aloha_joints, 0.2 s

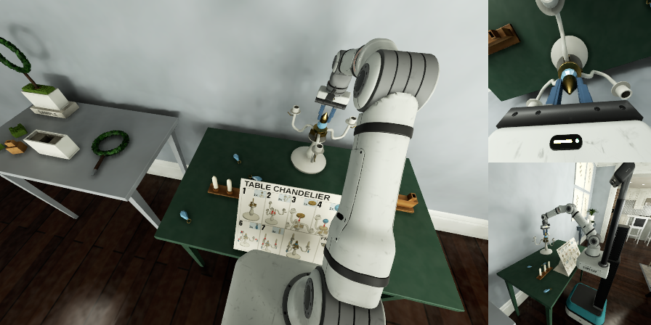R joints 0 42 73 0 64 13, 712 -5 1035, 1 0 -100, 23 97 0, 27. Torso joints 546. Base. Head 13 52. Camera -2 167 1570, 60 14 -78, 23 -97 0
[0.007, 0.741, 1.278, -0.002, 1.109, 0.227, 0.25, 0.546, 0.000, 0.000, 0.000, 0.227, 0.901]

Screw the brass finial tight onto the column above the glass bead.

[0.009, 0.738, 1.282, 0.002, 1.110, 0.703, 0.22, 0.546, 0.000, 0.000, 0.000, 0.227, 0.901]
